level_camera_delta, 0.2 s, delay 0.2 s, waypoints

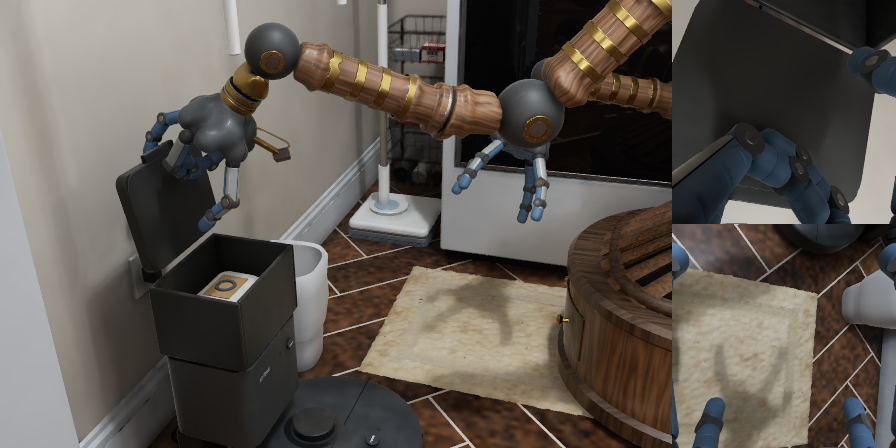R 312 633 1400, -44 81 -39, -59 6 80, 195, tips 0 -110 179, 109 0 179, 0 109 179, -109 0 179. L -275 451 1099, -61 78 12, 58 55 -60, 147, tips 0 82 179, -26 0 110, 0 -84 179, 15 0 140. Camera 1013, -2 44 90, 100 4 0

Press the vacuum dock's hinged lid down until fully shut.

R500499500500500500500 L500514500500501500501t500500500i500500503m500500500r506500491
